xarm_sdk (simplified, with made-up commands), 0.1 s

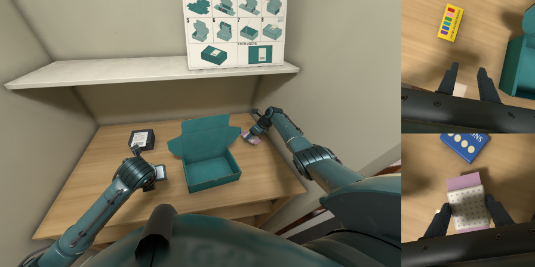R 599 -447 48, 29 15 -94, 43 -90 -1, 62. L 402 93 135, 44 3 -90, 4 -100 -1, 34. Base. Head -14 43. Camera 110 -20 608, 71 -17 -68, -24 -97 0
right.set_servo_cartesian([599.1, -447.4, 48.4, -179.3, -19.4, 25.6])
right.set_gripper_position(475)
left.set_servo_cartesian([401.9, 92.6, 135.3, -179.3, -26.1, 1.8])
left.set_gripper_position(266)
base.move(0.0, 0.0, 0.0)
head.move(-13.7, 43.0)

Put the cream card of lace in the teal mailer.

right.set_servo_cartesian([589.9, -447.2, 93.4, -179.2, -19.4, 25.5])
right.set_gripper_position(462)
left.set_servo_cartesian([401.8, 92.6, 135.3, -179.3, -26.1, 1.8])
